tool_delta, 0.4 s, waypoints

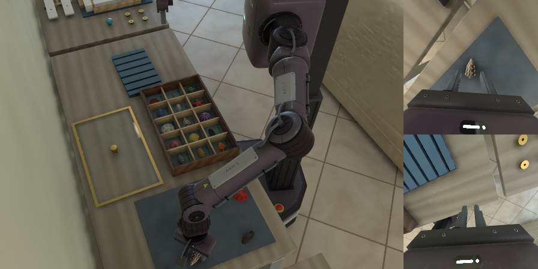R -163 1065 1482, 0 100 0, -10 0 99, 16. L -14 1161 465, 0 100 0, -88 0 48, 44. Base. Camera 1198, 0 79 62, 100 0 0

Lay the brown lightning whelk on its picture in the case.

R500500500500500500500 L500500518500500500500 B500500500
